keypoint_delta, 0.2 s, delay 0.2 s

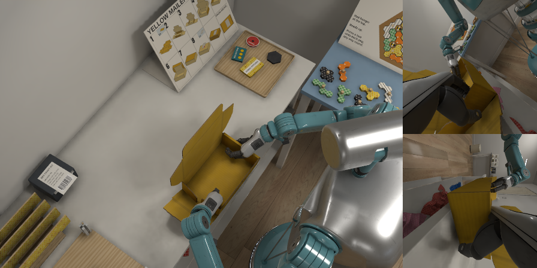R 139 1535 761, -61 69 39, -57 -3 -82, 30, tips 15 24 124, 21 69 126, 4 69 125. L 44 1516 530, -17 94 29, -61 13 -78, 32, tips 15 -23 124, 21 -71 125, 4 -70 125. Base. Camera 2365, 1 88 47, 100 -1 0

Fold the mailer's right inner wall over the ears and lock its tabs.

R518457487504502503498502496t500499500i500501500m500502500 L494461487535504520520490516t500499500i500501500m500501500 B500500500
